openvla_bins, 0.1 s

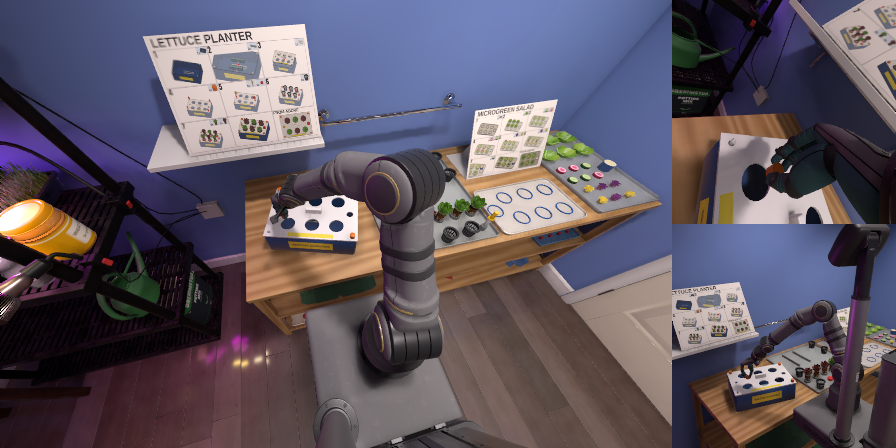R -176 -33 749, 1 58 82, -66 -61 44, 10, tips 14 27 104, 20 50 106, 5 51 105. Base. Head -13 55. Camera 1517, 0 -58 -82

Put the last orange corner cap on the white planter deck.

114 135 129 128 124 124 0 128 128 128 128 128 128 128 128 128 128 128 128 128 128
